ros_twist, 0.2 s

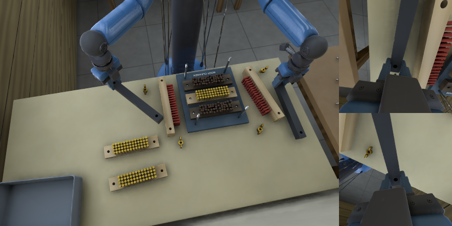R 308 -389 107, 0 1 -100, 65 -76 0, 27. L 393 296 46, -1 0 -100, 0 -100 0, 27. Base. Camera 757 -234 789, -38 5 -92, 17 99 -1

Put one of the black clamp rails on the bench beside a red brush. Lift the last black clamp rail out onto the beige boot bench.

right_twist: {linear: {x: 0.009, y: -0.110, z: -0.154}, angular: {x: 0.00, y: 0.00, z: 0.25}}
right_gripper: {position: 0.000}
left_twist: {linear: {x: 0.003, y: 0.002, z: -0.077}, angular: {x: 0.00, y: 0.00, z: 0.00}}
left_gripper: {position: 0.000}
cmd_vel: {linear: {x: 0.000, y: 0.000}, angular: {z: 0.00}}
